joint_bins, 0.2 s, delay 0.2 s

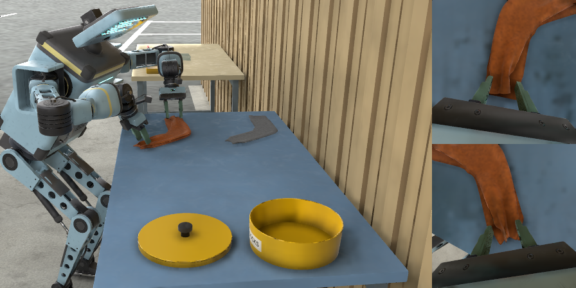R joints 122 57 -88 140 77 -67 28, 405 -136 29, 23 37 -90, 85 -53 -1, 48. L joints 124 68 -91 138 85 -63 9, 414 188 27, 21 -39 -90, -88 -47 0, 48. Torso joints 285. Base. Camera 1099 -1744 642, -23 91 -34, 97 25 1

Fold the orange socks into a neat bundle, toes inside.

126 131 128 130 125 132 128 121 126 133 128 130 128 135 125 120 128 128 128 128
